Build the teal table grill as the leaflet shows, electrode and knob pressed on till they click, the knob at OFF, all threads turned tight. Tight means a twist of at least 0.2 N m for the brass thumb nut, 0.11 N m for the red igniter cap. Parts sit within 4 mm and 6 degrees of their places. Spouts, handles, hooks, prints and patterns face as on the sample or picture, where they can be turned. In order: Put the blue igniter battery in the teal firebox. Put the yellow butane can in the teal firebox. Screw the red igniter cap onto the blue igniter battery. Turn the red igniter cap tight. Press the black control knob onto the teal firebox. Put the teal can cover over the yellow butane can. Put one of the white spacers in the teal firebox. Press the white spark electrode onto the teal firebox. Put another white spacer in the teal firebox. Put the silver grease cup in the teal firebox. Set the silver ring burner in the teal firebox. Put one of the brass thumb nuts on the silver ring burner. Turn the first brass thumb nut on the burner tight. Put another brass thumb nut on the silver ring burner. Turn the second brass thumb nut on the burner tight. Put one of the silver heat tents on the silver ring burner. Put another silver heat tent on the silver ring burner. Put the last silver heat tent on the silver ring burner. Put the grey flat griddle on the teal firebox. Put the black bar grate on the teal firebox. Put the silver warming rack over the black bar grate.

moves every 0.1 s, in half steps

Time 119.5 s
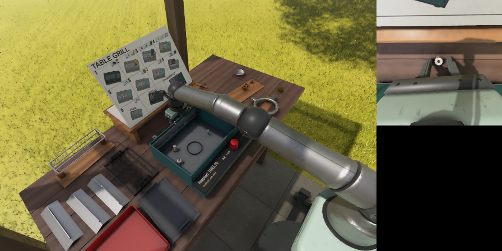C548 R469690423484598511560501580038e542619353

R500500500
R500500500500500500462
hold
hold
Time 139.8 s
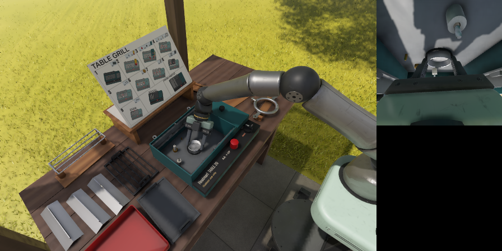C548 R493685381474582449589500455059e570591363

hold
hold
R501494503
R505482513
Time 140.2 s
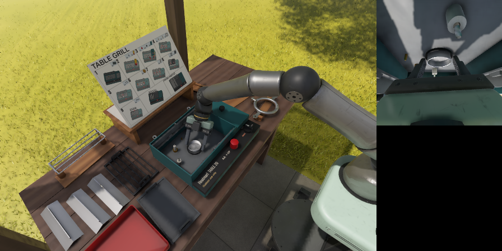C548 R493685381474582449589500455069e570591363

R510466522
R512450523503502499500
R518434523505504498500
R533414528511506494500
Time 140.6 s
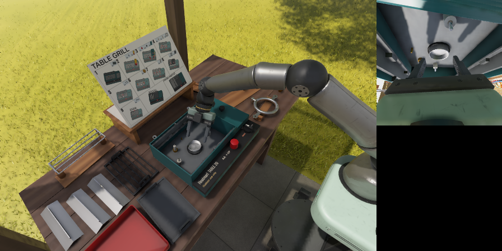C548 R496674385474583451589500454069e574585362

R554408540515508491500
R581420548518510490500
R604446556518510489460
R619474558519510487460
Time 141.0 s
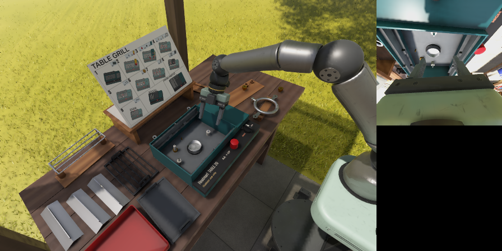C548 R514657395477590464585500447067e586570357

R625496559519510487461e549454478
R628506558519510487500
R626510557519510487500
R628512558517512486500
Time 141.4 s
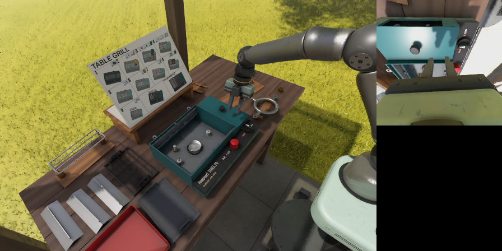C548 R541657407484596479580500441028e597561353

R629512559517510486500
R628512558517510488500
R628514558515510487500
R627522555513508486500
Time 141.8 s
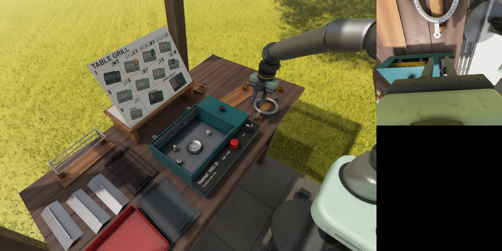C548 R570660420492599491575500434028e606556353

R618534554512508488500
R608552551511508490500
R588564542509506491500
R559570529
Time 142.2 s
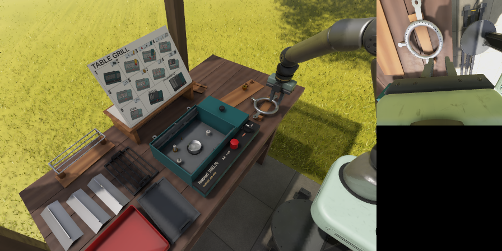C548 R594671430499600499571500430028e607557359

R534564518
R517546512503500499500
R508528506
hold
